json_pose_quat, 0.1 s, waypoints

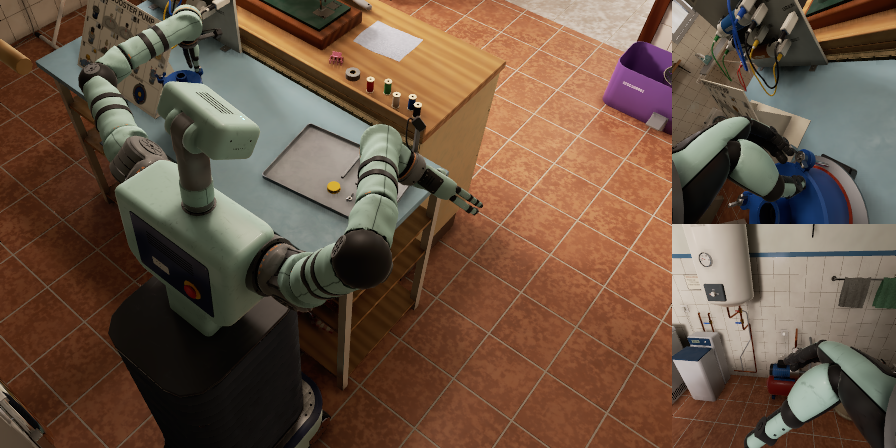R 367 -392 480, 68 -20 -71, -26 -96 2, 81, tips 13 -10 103, 18 89 104, 3 90 105. L 490 552 245, -8 -16 -98, -38 -91 18, 25, tips 12 -21 104, 20 -58 105, 6 -58 105. Base. Camera -447 -715 1438, 49 38 -79, 63 -78 1
{"right": {"position": [0.367, -0.392, 0.480], "rotation": [0.058, 0.916, -0.120, 0.378], "gripper": 0.081, "thumb": [0.013, -0.010, 0.103], "index": [0.018, 0.089, 0.104], "middle": [0.003, 0.090, 0.105]}, "left": {"position": [0.490, 0.552, 0.245], "rotation": [0.087, 0.976, -0.198, -0.021], "gripper": 0.025, "thumb": [0.012, -0.021, 0.104], "index": [0.020, -0.058, 0.105], "middle": [0.006, -0.058, 0.105]}, "base": [0.000, 0.000, 0.000]}

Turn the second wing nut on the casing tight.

{"right": {"position": [0.369, -0.392, 0.480], "rotation": [0.059, 0.917, -0.120, 0.376]}, "left": {"position": [0.498, 0.555, 0.244], "rotation": [0.077, 0.840, -0.534, -0.048], "gripper": 0.024, "index": [0.020, -0.057, 0.105]}}
